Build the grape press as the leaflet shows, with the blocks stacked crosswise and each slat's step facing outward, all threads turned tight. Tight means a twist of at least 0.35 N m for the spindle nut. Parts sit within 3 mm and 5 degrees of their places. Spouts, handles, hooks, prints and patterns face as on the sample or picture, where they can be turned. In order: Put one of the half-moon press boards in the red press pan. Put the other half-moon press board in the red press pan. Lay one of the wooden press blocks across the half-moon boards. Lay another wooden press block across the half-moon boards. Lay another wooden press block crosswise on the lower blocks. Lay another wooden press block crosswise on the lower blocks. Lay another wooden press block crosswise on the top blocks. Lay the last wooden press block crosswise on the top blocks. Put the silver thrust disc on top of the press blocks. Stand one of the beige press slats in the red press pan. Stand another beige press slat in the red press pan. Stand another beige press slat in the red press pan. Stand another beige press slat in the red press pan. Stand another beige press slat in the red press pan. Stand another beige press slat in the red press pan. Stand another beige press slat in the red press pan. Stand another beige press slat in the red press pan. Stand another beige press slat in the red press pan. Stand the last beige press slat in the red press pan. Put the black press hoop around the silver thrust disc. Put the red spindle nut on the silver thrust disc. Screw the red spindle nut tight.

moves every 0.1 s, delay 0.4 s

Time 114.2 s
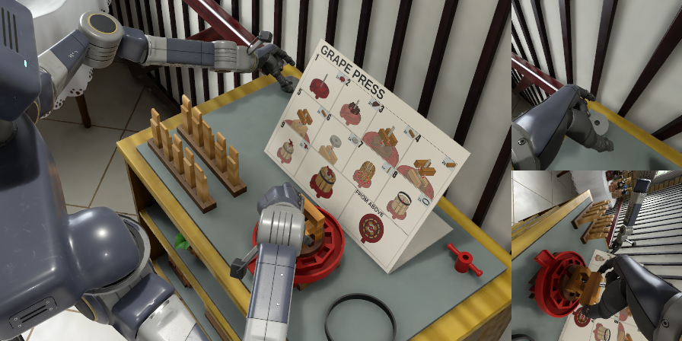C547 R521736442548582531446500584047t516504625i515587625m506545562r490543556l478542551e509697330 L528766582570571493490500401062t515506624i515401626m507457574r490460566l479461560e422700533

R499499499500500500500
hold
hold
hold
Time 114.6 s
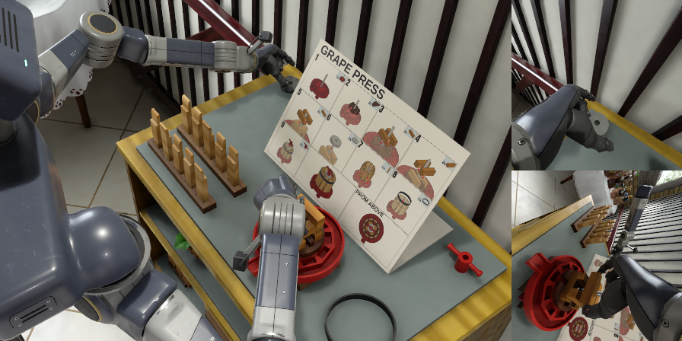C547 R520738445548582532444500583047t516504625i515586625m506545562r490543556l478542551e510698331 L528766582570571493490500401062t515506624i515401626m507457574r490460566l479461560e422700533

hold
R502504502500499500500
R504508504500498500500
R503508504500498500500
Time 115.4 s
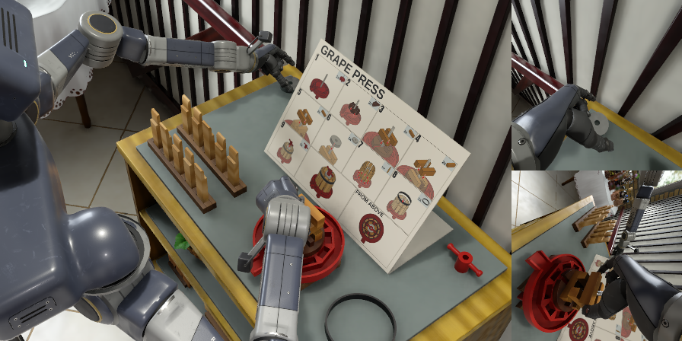C547 R522741447547582533442500581047t516504625i515586625m506545562r490543556l478542551e511700333 L528766582570571493490500401062t515506624i515401626m507457574r490460566l479461560e422700533

hold
Rt501512500i501489500
R499500499t500504500i500496500
Rt500499500i500501500
Rt500498500i500502500
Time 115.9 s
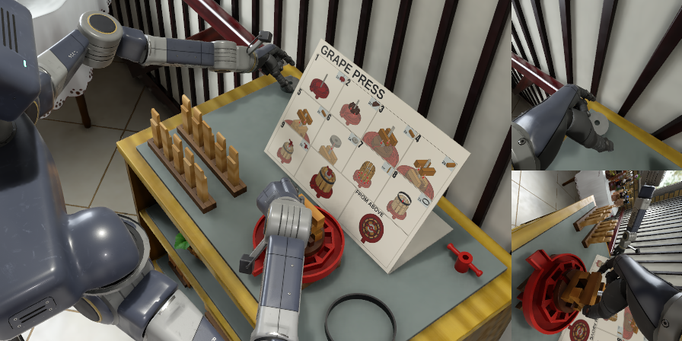C547 R522741447547582533442500581048t515503624i515587625m506545562r490543556l478542551e510701333 L528766582570571493490500401062t515506624i515401626m507457574r490460566l479461560e422700533

Rt500497500i500503500
R499499499t500496500i500504500
Rt500492500i500510500m500499505r500498503l501498503
Rt501495500m500498507r500499503l500499503
Rm500498507r500498506l500499504
Rm500500506r500499504l500499502
Rm500500505l500500502
Rt500499500r500500502l500500502
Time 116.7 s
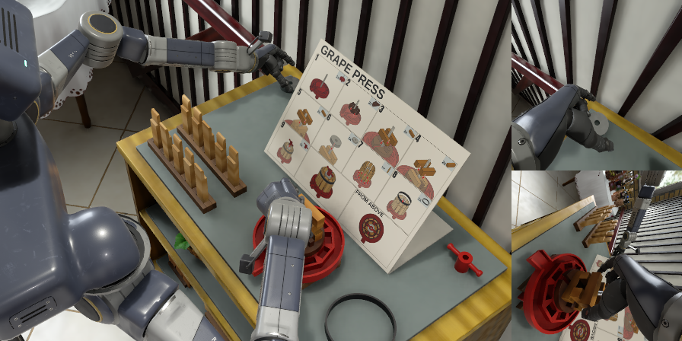C547 R522741447547582533442500581058t514497624i514594625m506545564r490543557l478542552e510701333 L528766582570571493490500401062t515506624i515401626m507457574r490460566l479461560e422700533

Rr500500502
Rr500500502l501500502
Rr500500502
R499498500 L499500499t500495500i500503500
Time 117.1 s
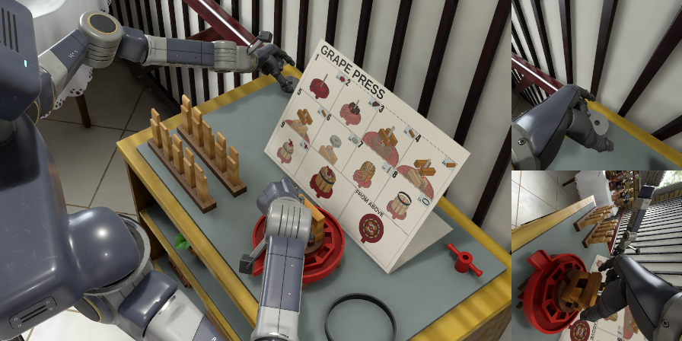C547 R522741447547582533442500581062t515495624i514599625m506543574r490541563l478540556e510700333 L528766582570571493490500401062t515506624i515401626m507457574r490460566l479461560e422700533

R499491500l500499501e503492502 L499508499t500487500i500511500
R499483498 L498516499t500487500
R497480490 L498517499t499488500i500509499
R496481478 L498514499t500488500i500510499
R496485465l501500501 L498507499t500490500i500511500
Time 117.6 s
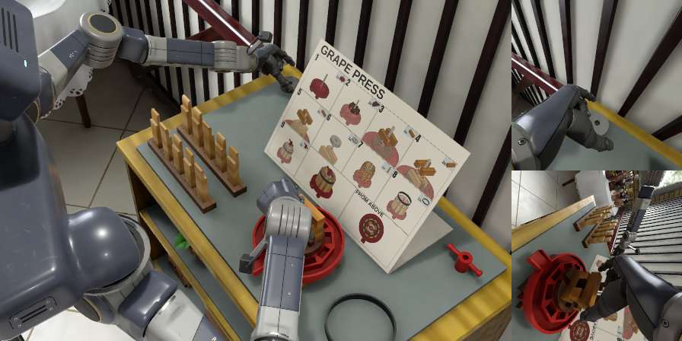C547 R522740447547582533442500581063t515494624i514599625m506543574r490541565l478540558e511699333 L528767582570571493490500401053t516500624i515407626m507457574r490460566l479461560e422701532

R499489455 Lt499497500i500505500
R508492454e462505468 Lt498503500i499505500
R518493458 Lt498499500
R530493467 Lt498492499i500510499m500500498r500500498l500499498
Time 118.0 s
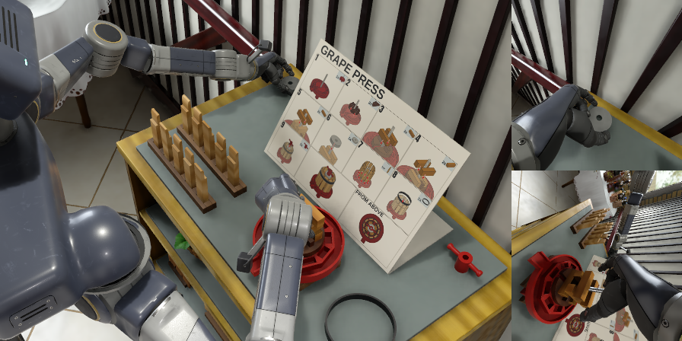C547 R521732438547582533442500581063t515494624i514599625m506543574r490541565l478539559e504697325 L528772582570571493490500401035t517487625i516418625m507457574r490460566l479461560e424705531

R537493476 Lt499485498i501516498m500500497r500500497l501500497
R539496483e507499505 Lt499484498i501517498m500500497r500500497l501500497
R535499489 Lt499482497i501519497m500500497r500500497l501499497
R525504493 Lm500500497r500500497l501500497
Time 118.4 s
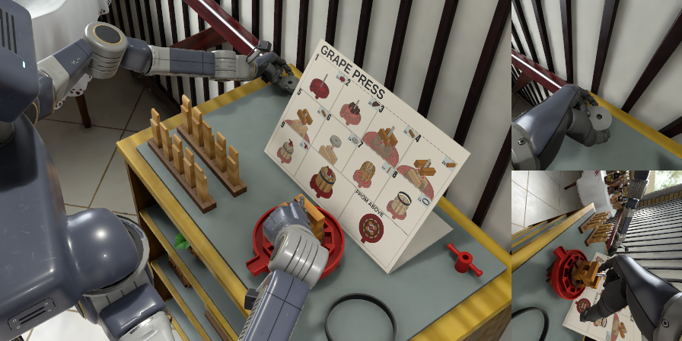C547 R526729421547582534442500581063t515494624i514599625m506543574r490541566l479539560e492699316 L528772582570571493490500401033t517487625i516420625m507457574r490460566l479461559e424706531

R514508496 Lm500500497r500500497l500500498
R506506498 Lm500500497r500500497l500500498
hold
Lm500500497r500499498l500499498
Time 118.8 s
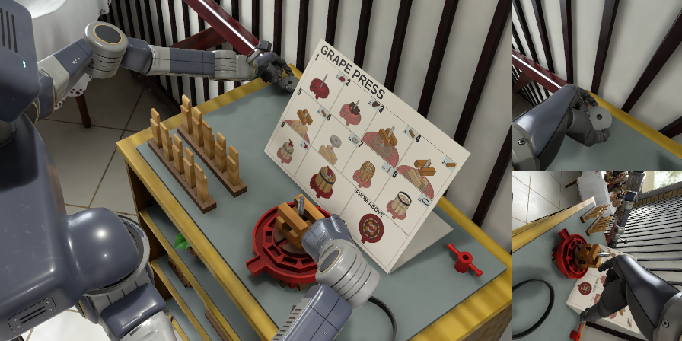C547 R543728414547582534442500581063t515494624i514599625m506543574r490541566l479539560e493701317 L528772582570571493490500401031t517485624i516422625m507457569r490460561l479460555e424705531

L499501497
L498493495
L495484490m500499498r499499499l500499499
L488476478500502500500e472485513
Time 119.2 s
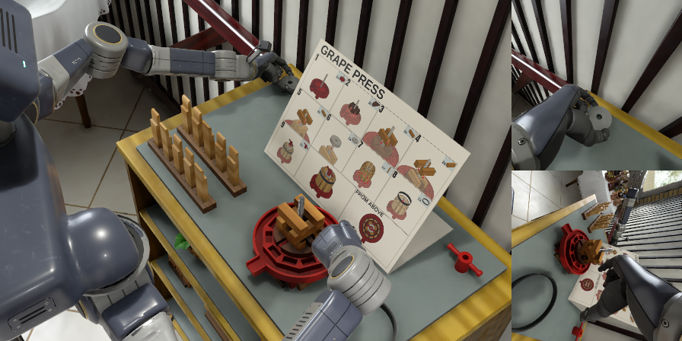C547 R544730413547582533442500581063t515494624i514599625m506543574r490541566l479539560e493702317 L528772582570571493490501401031t517485624i516422625m507457566r491460559l479460553e424705531

L480474465500505500500t502482497m500499499r499499499l500499499e464486515
L477476458500506499500e461489512
L476478456500507499500
L477480455499507500500t503482497m500499500r500499499
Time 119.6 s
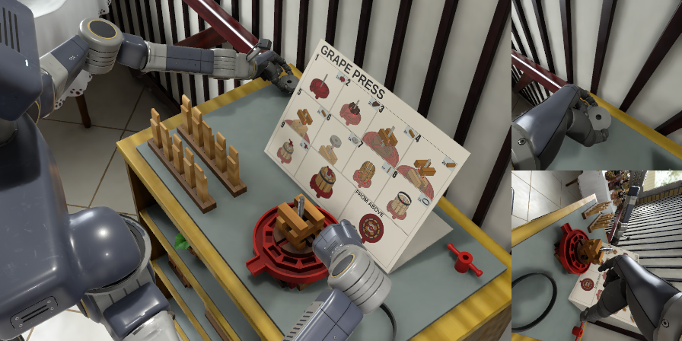C547 R545730414547582533442500581063t515494624i514599625m506543574r490541566l479539560e493702317 L526767577570571492489500401031t515485624i515422625m507456563r490458557l478459551e417702534

L477481455499507500500e471492504
L477481454500507500500e473489503
L476481454500508500500e474488502
L476481454499508500500e476489501
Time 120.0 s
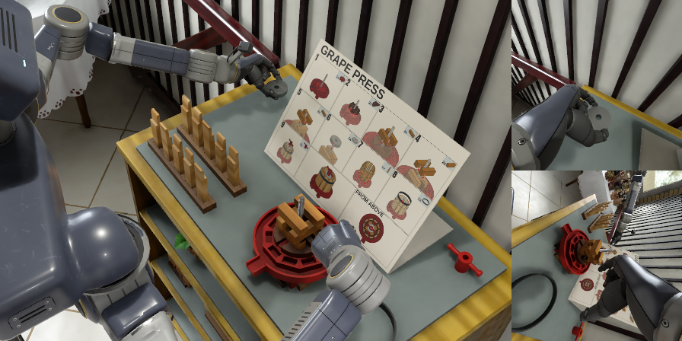C547 R544730414547582533442500581063t515494624i514599625m506543574r490541566l479539560e493702317 L516758559569571486480500402031t515485624i515422625m507455563r490458556l478458551e401699539

L477481454499508500500e480489500
L481480453500508500500e485489500
L485480453500508500500e492489500
L491480451500508500500e501490501
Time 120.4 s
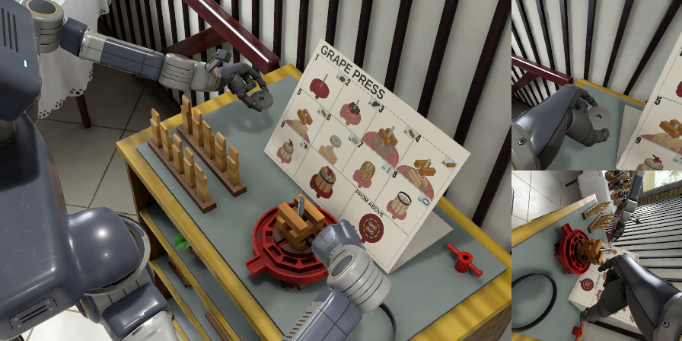C547 R544730414547582533442500581063t515494624i514599625m506543574r490541566l479539560e493702317 L506750539567571479470500405032t516485624i515422625m507455563r490457556l478458551e389695539

L497480451500508500500e510490502
L504480451499508500500e521491502
L510480451499508501500e531490502
L515480452500508500500e538492500
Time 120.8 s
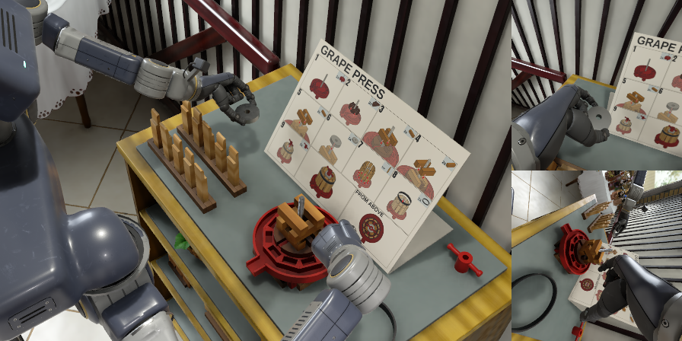C547 R544730414547582533442500581063t515494624i514599625m506543574r490541566l479539560e493702317 L500742521565571472460501408032t516485624i515422625m507455563r490457556l478458551e385692539

L519480454500507500500e543492498
L521481455500507500500e545490494
L521481455500508500500e545490491
L521481455500507499500e545489488
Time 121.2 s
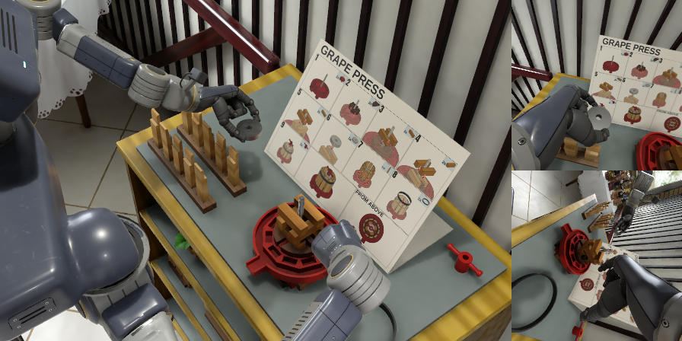C547 R544730414547582533442500581063t515494624i514599625m506543574r490541566l479539560e493702317 L503733497561571464449500414032t516485624i515422625m507455563r490457556l478458551e397687540

L521480455500507499500e543490486
L520481455500507500500e542491482
L520483456500506500500e540492480
L520484457500506499500e537494479
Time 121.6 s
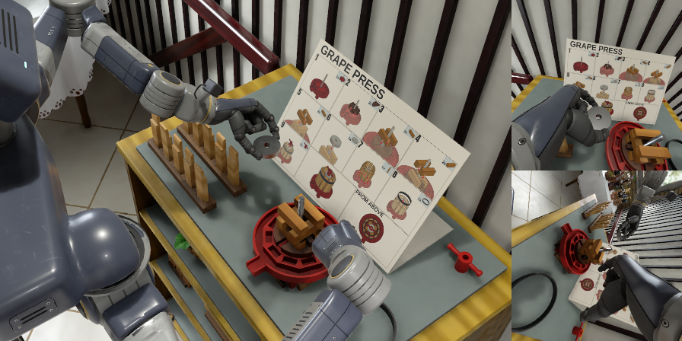C547 R544730414547582533442500581063t515494624i514599625m506543574r490541566l479539560e493702317 L513725477556571458440500420032t516485624i515422625m507455563r490457556l478458551e417682536

L518489461500506499500e532496479
L511502474500504500500e522502484
L505514486499503500500e511509492
L502519497499502500500
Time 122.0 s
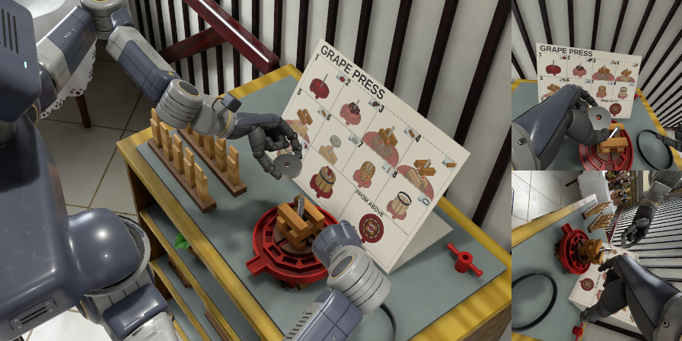C547 R545730413547582533442500581063t515494624i514599625m506543574r490541566l479539560e493702317 L522718457552571452432500426032t516485624i515422625m507455563r490457556l478458551e435679527

L500517502500502499500
L499511503
hold
hold
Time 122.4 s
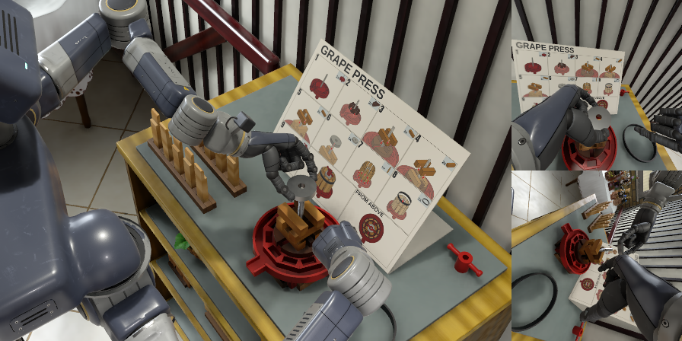C547 R545730413547582533442500581063t515494624i514599625m506543574r490541566l479539560e493702317 L526721449549571449429500430032t516485624i515422625m507455563r490457556l478458551e441680523

hold
hold
hold
L498499502
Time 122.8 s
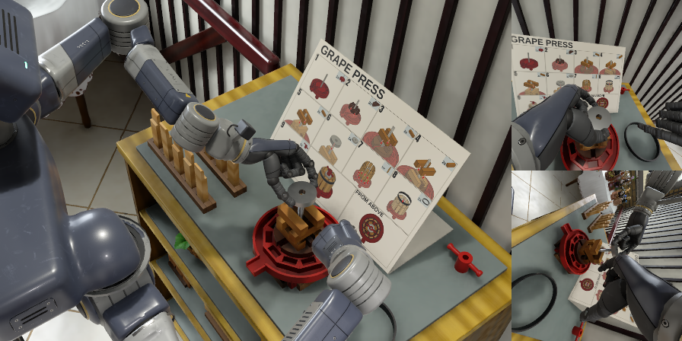C547 R544730413547582533442500581063t515494624i514599625m506543574r490541566l479539560e493702317 L526725450549571449428500431032t516485624i515422625m507455563r490457556l478458551e441684523

L498499503
hold
hold
hold
L499498499
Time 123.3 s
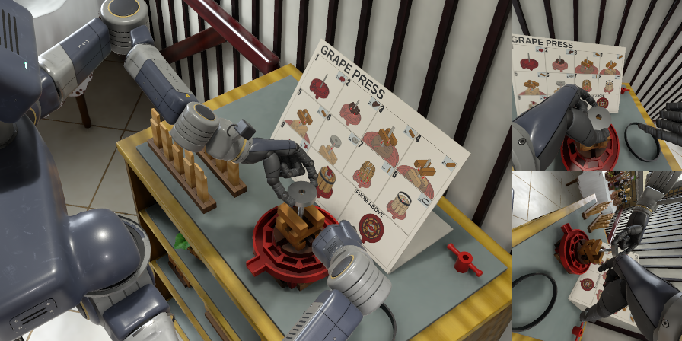C547 R544730413547582533442500581063t515494624i514599625m506543574r490541566l479539560e493702317 L526725450549571449428500431032t516485624i515422625m507455563r490457556l478458551e440684524

L499499498499500500500
L499507499
L498515500e502508499
Re501499501 L498520500e502511499
L498521500e501515498
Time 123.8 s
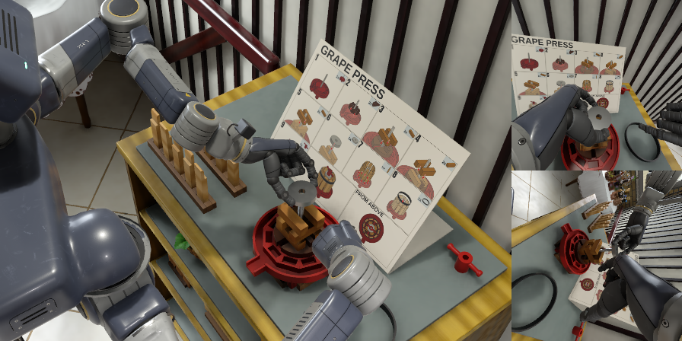C547 R544730413547582533442500581063t515494624i514599625m506543574r490541566l479539560e493702317 L526725450549570449428500431032t516485624i515422625m507455563r490457556l478458551e440684523

L498519500e501513498
L498514500
L498506500
hold
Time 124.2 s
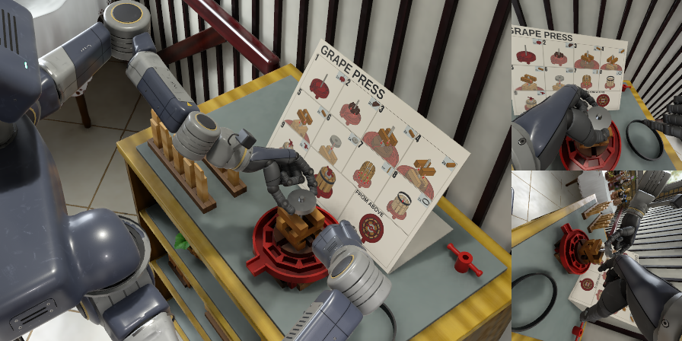C547 R544730413547582533442500581063t515494624i514599625m506543574r490541566l479539560e493702317 L526733450549570449428500431032t516485624i515422625m507455563r490457556l478458551e441689523

hold
L499500500t500491499i501509499
L499499500t500501500i499500500
Lt500501500i500499500
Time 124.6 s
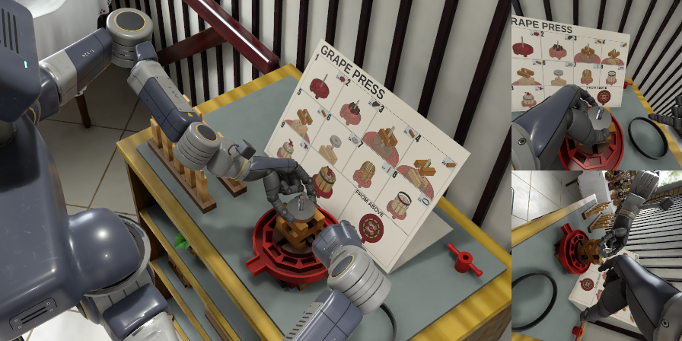C547 R544730413547582533442500581063t515494624i514599625m506543574r490541566l479539560e493702317 L526737450549570449428500431032t516485624i515421625m507455563r490457556l478458551e441692523

Lt500502500i500497500
Lt500503500i500497500
Lt500508500i500493500m500501503r500501502l500501501
Lt499510500i500491500m500501506r500503503l501503503
Lt499507500m500500506r500502506l501502505
Lm500500506r500501504
L499498501m500501505r500500503l500500502
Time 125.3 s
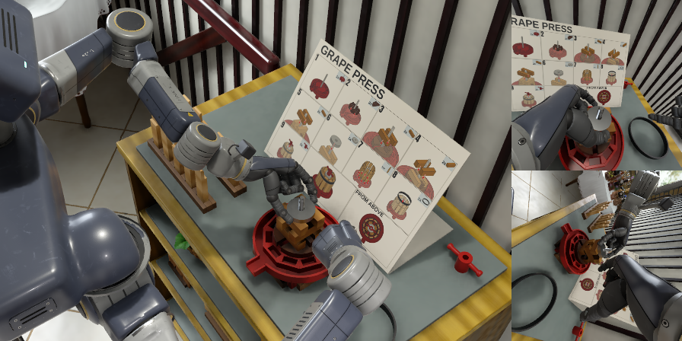C547 R544730413547582533442500581063t515494624i514599625m506543574r490541566l479539560e493702317 L526737449549570449428500431039t516490624i515416625m507455564r490458556l478459551e441692523

L499492501m500501504r500500502l500500502
L498484500r500500502
L498476499r500500502e501484500
L498473499r500500502l501500502e502481500
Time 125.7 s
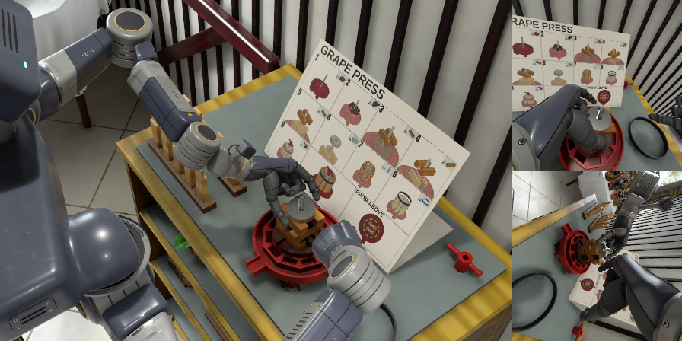C547 R544730413547582533442500581063t515494624i514599625m506543574r490541566l479539560e493702317 L526737450549570449428500431049t515497624i515410625m507456572r490460562l479461556e441692523

L498480499r500500502e499487501
L499491501r500500502l500500502e499494501
L499497502l500500501
hold
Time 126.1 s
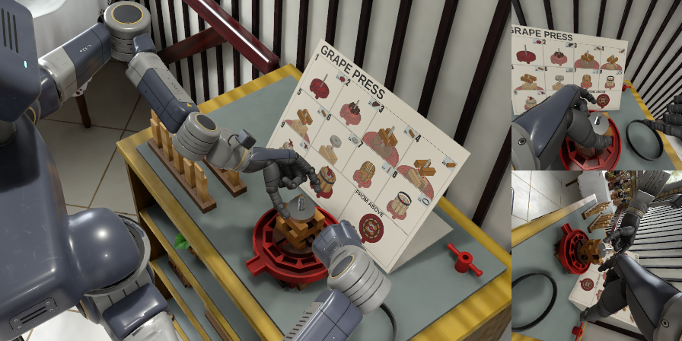C547 R544730413547582533442500581063t515494624i514599625m506543574r490541566l479539560e493702317 L526730450549570449428500431049t515497624i515409625m507456574r490460564l478461557e441688523

hold
hold
hold
hold
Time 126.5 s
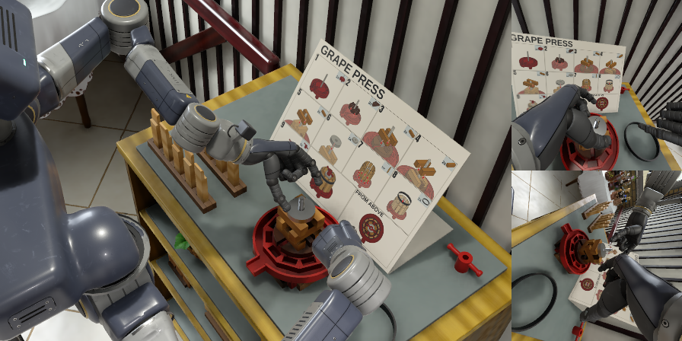C547 R544730413547582533442500581063t515494624i514599625m506543574r490541566l479539560e493702317 L526726450549570449428500431049t515497624i515409625m507456574r490460566l479461559e441684523

L499499499
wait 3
Li501499500m500500501
Lt500503500i503495500m499499512
Lt500509500i505490500m498486535
Lt500513499i506490500m499463546
Lt500511499i506490499m501443536
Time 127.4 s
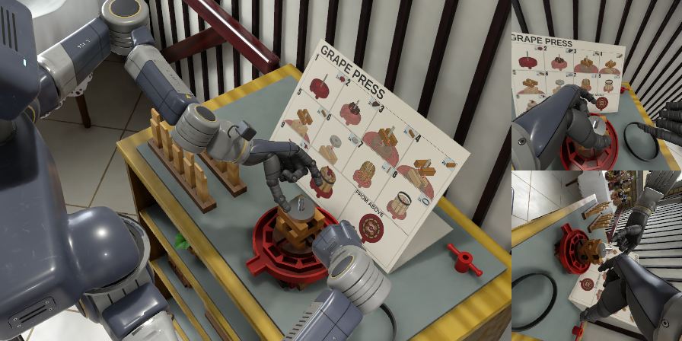C547 R544730413547582533442500581063t515494624i514599625m506543574r490541566l479539560e493702317 L526726449549570449428500431049t515497624i515409625m507457574r490460566l479461559e441684523

Li504495499m502454516
Lm501473501
Lm500490499
Lm500496499
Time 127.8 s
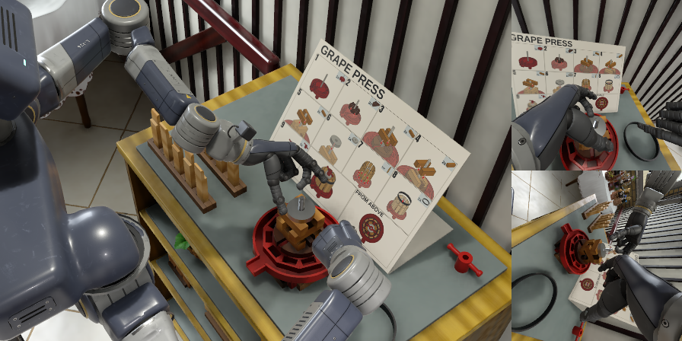C547 R544730413547582533442500581063t515494624i514599625m506543574r490541566l479539560e493702317 L526726449549570449428500431086t515510624i522396625m505421624r490460566l479461559e441684523

hold
Rt500502500i501498500 Lt500496501i500502501m500501500
R501494497t500510500i501489500 L495497505501500501500t500486501i500510501m500510500
R504488492t499512500i500488500 L490494512503501502500t500484501i500511501m500512500
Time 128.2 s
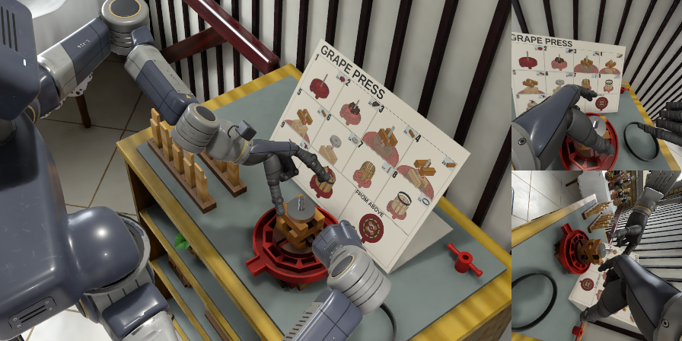C547 R544730413547582533442500581063t515494624i514599625m506543574r490541566l479539560e493702317 L526726449549570449428500431096t515512623i524394624m506394625r490460566l479461559e441684523

R510484483t500511500i500488500 L484495521506502505500t500488500i500511500m500512500
R516483474t500511500i500488500e499492497 L478499529509503509500t500488500i500510500m500512500e478475512
R521484468t500511500i500495500e499491497 L476503532511503511500t500486500i500511500m500512500e478471509
R524485465t500503500i500495500e500492498 L477505530513504511500t500485500i500511500m500512500e480475507
R524487464t500502500i500497500e502493500 L478506529513504511500i500511500m500512500e483479505
